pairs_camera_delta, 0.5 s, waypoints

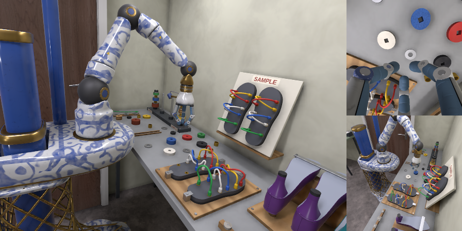R 46 32 933, -10 97 24, 89 -2 45, 21, tips 0 -18 146, 16 9 147, -16 9 147. Base. Camera 451, 9 -95 -29

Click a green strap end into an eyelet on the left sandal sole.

position x=-130 y=-56 z=+139 rotation rx=+7.6 ry=-17.5 rz=+6.2 grip=-1 thumb thumb_x=+0 thumb_y=-1 thumb_z=+0 index index_x=+0 index_y=+0 index_z=+0 middle middle_x=+0 middle_y=+0 middle_z=+0 | base forward=+0 left=+0 turn_left=+0.0
